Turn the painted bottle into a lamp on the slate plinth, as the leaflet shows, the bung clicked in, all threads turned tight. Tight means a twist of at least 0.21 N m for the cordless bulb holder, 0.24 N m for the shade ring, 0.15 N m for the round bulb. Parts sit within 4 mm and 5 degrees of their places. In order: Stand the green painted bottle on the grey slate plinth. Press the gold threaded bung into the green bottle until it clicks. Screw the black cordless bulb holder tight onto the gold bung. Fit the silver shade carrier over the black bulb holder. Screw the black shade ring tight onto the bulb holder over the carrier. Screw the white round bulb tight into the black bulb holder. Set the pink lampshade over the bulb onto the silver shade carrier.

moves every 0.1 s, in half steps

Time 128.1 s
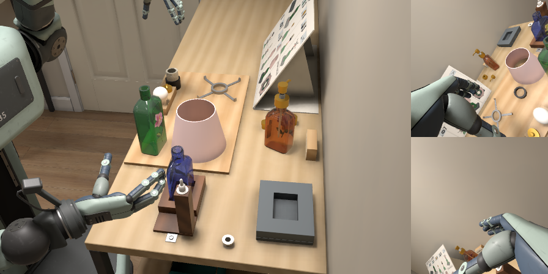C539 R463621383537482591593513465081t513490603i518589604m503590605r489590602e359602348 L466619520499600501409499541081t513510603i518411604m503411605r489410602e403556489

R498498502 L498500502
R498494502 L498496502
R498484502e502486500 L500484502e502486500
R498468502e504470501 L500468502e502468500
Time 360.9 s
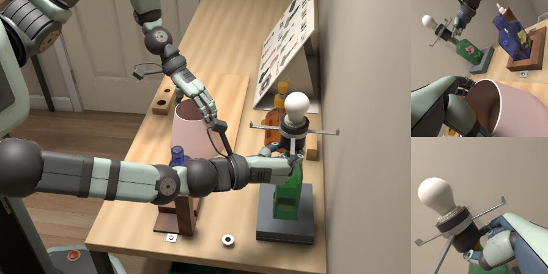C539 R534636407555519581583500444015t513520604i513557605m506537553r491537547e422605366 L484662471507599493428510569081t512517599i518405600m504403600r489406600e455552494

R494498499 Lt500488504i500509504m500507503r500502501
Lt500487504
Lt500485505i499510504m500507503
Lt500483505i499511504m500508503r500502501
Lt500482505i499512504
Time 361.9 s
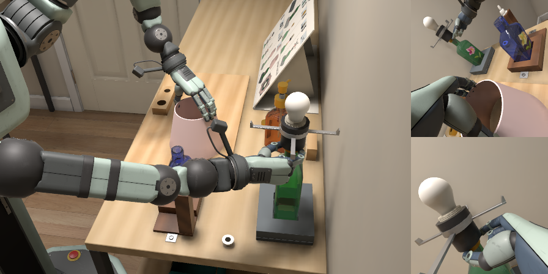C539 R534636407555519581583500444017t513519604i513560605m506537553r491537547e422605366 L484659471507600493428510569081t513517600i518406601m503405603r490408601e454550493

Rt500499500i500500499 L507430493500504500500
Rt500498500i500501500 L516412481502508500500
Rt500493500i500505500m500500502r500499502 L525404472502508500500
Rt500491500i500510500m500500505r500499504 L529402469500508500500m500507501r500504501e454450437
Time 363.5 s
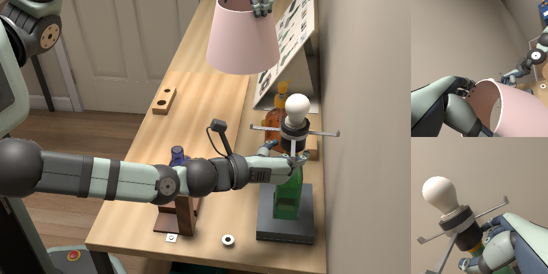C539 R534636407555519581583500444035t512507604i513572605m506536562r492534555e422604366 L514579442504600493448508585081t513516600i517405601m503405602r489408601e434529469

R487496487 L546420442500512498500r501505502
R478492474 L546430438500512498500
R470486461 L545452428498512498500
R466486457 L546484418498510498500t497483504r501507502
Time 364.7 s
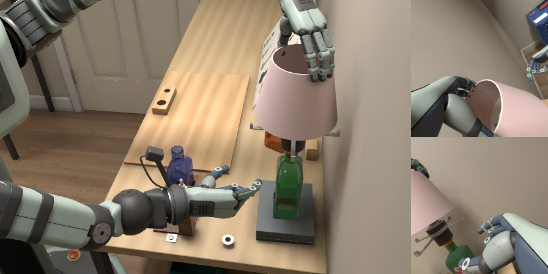C539 R508631384555519581583500444035t512507604i513572605m506536562r492534555e411582335 L534592407502600491465509593081t513517600i517405601m503405602r489408602e464558461

R463496488 L494536499
R482498496
hold
L496500502
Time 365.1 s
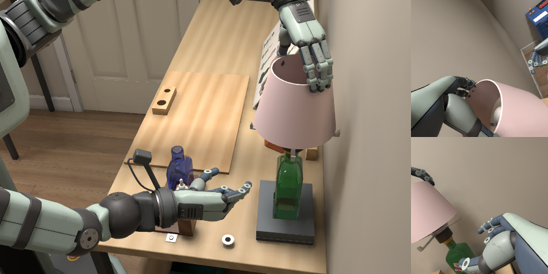C539 R504631382555519581583500444035t512507604i513572605m506536562r492534555e408580333 L534597407503600491465509593081t513517600i518405601m504405602r489409602e463558460

hold
hold
hold
R498500500 L490498501
R500500500
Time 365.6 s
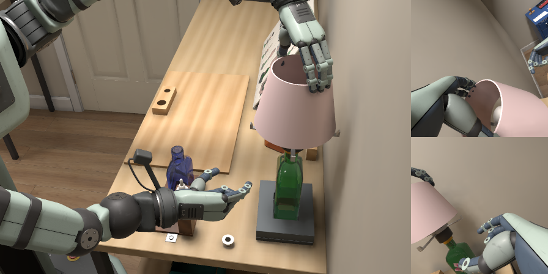C539 R504631382555519581583500444035t512507604i513572605m506536562r492534555e409581333 L534597407503600491465509593081t513517600i518405601m504405602r489409602e463557460

hold
hold
L496500500
L500508498
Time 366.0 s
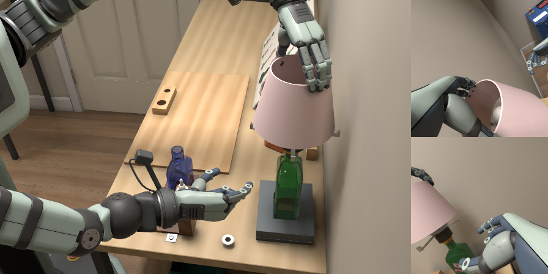C539 R504631382555519581583500444035t512507604i513572605m506536562r492534555e409581333 L534598407503600491465509593081t513517600i518405601m504405602r489409602e463557460

L502518498
L502520498
L498514500
L494512499
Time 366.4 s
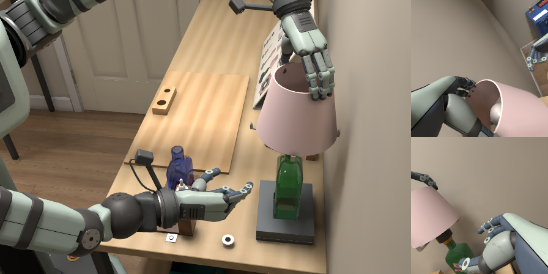C539 R504631382555519581583500444035t512507604i513572605m506536562r492534555e409581333 L535601407503600491465509593081t513517600i518405601m504405602r489409602e464559459

L492510499
hold
hold
L496502500
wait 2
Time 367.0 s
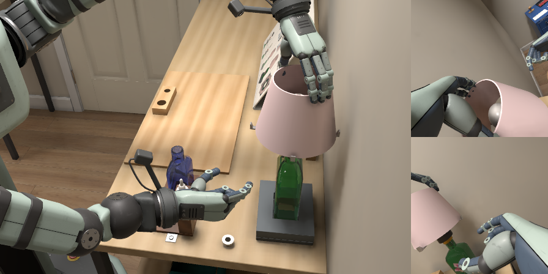C539 R504631382555519581583500444035t512507604i513572605m506536562r492534555e409581333 L535602407503600491465509593081t512517600i518405601m504405602r489408602e464559459

L496498502
L496492502
L494486501t498483504i500508503m499507502
R496498500 L494482499
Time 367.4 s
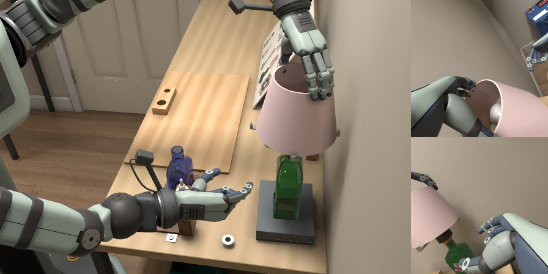C539 R504631382555519581583500444035t512507604i513572605m506536562r492534555e409581333 L535601407503600491465509593081t513517600i518405601m503405602r489409602e464559459

L494482499
L494488499
hold
L494498499
hold
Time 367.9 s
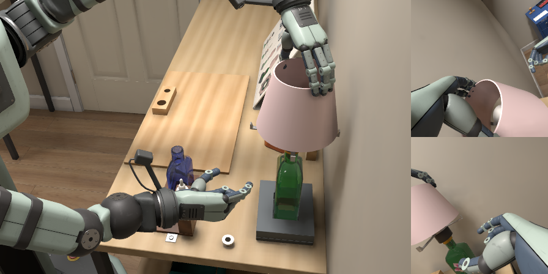C539 R504631382555519581583500444035t512507604i513572605m506536562r492534555e409581333 L535599407503600491465509593081t513517600i518405601m503405603r489408602e464559460

hold
L492506499
L490516501
L492518501
L494514499
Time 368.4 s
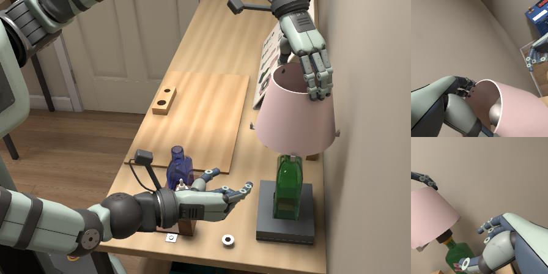C539 R504631382555519581583500444035t512507604i513572605m506536562r492534555e409581333 L535602407503600491465509593081t513517600i518405601m503405603r489408602e463558459

hold
hold
Lt498488503i500506502m500505501r501506502
L496502500500498500500t499496501i500502501m500502500r500502501
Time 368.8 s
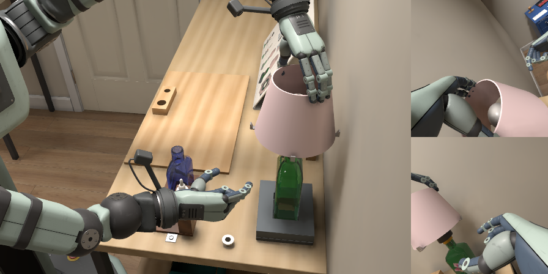C539 R504631382555519581583500444035t512507604i513572605m506536562r492534555e409581333 L535602407503600491465509593081t513517600i518405601m503404603r489408602e463558459

Lt500501500i500499500m500499500r500499500
L494502499500496500500
Lt500501499i500500499m500500499r500500499
L496498500500496500500t500501499i500500499m500499499r500499499
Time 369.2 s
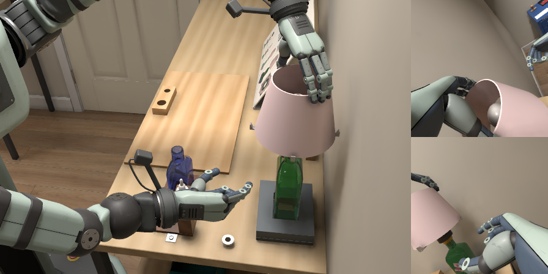C539 R504631382555519581583500444035t512507604i513572605m506536562r492534555e409581333 L535603407503600491463509592081t512519599i518403600m503403602r489407601e462557458

L496482502t500502498i500498498m500497498r500497498
L496462502t500506496i500494496m500494496r500492495
L493448507t500508494i500492494m500492494r500489492
L492448519t500507494i500492494m500492494
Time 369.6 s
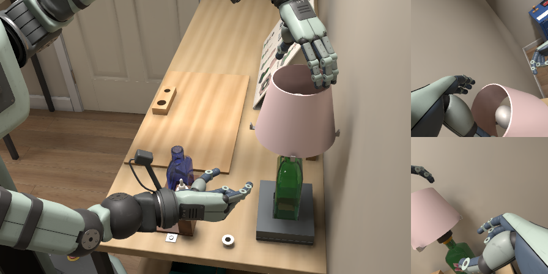C539 R504631382555519581583500444035t512507604i513572605m506536562r492534555e409581333 L535596407503600491462509592081t512525595i518398596m503397598r489399596e462556460

L489464549i500495496r500493494
L487484577m500498498
L487498595
L487502595
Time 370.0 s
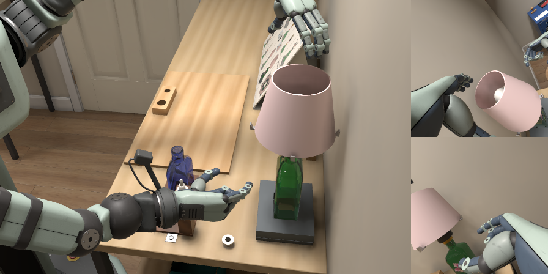C539 R504631382555519581583500444035t512507604i513572605m506536562r492534555e409581333 L533592422503600491462509592081t512528592i518393592m503392594r489392590e460552468

L488504585
L487504569
L489502549
L491500531
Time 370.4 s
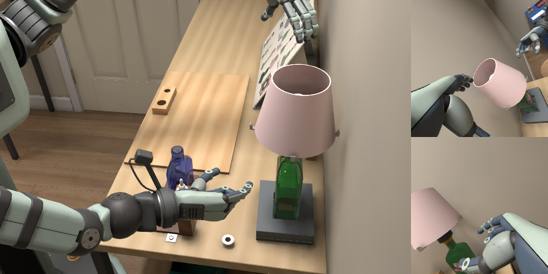C539 R504631382555519581583500444035t512507604i513572605m506536562r492534555e409581333 L532593438503600491462509592081t512528591i518393592m503392594r489392590e458549476

L493500515
hold
hold
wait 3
L498498498
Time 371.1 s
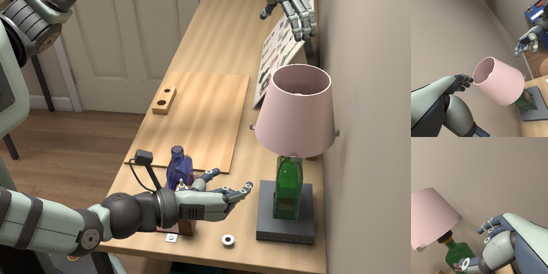C539 R504631382555519581583500444035t512507604i513572605m506536562r492534555e409581333 L532593439503600491462509592081t512528591i518393592m503392594r489392590e457549477

hold
hold
hold
hold
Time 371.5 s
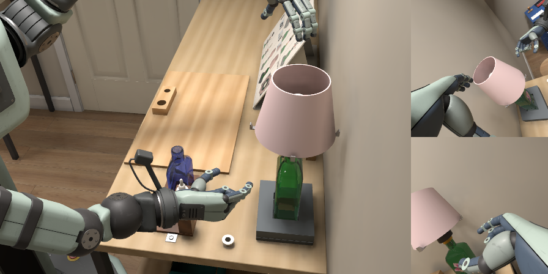C539 R504631382555519581583500444035t512507604i513572605m506536562r492534555e409581333 L532593439503600491462509592081t512528591i518393592m503392594r489392590e458549477

hold
hold
hold
hold
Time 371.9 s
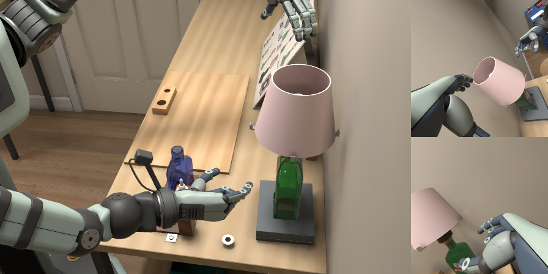C539 R504631382555519581583500444035t512507604i513572605m506536562r492534555e409581333 L532593439503600491462509592081t512528591i518393592m503392594r489392590e458549477

hold
hold
hold
hold
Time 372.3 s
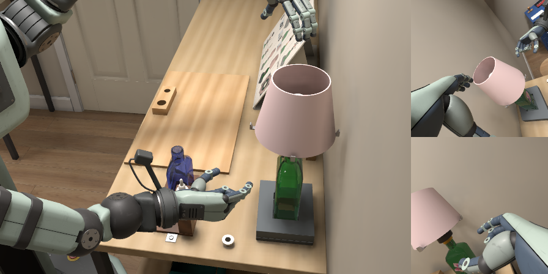C539 R504631382555519581583500444035t512507604i513572605m506536562r492534555e409581333 L532593439503600491462509592081t512528592i518393592m503392594r489392590e458549477

done
